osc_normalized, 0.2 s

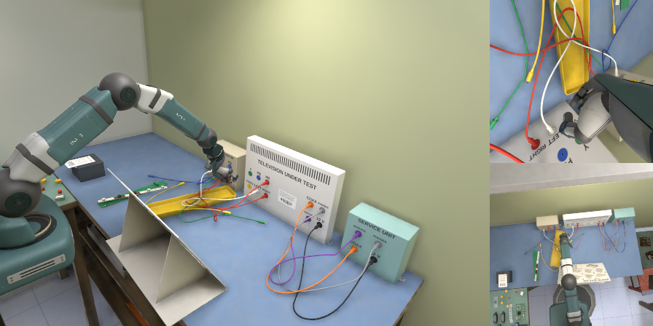R 749 8 115, 57 -55 -61, 8 78 -62, 7, tips 17 31 108, 18 63 108, 7 44 73. Base. Camera 16 -795 720, 63 65 -43, 73 -68 5

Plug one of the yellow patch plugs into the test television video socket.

[-0.062, -0.001, 0.007, 0.114, -0.013, -0.195, 0.83, 0.000, -0.002, -0.008, 0.000, 0.000, 0.000, 0.000, -0.001, 0.007, 0.000, 0.000, 0.000]
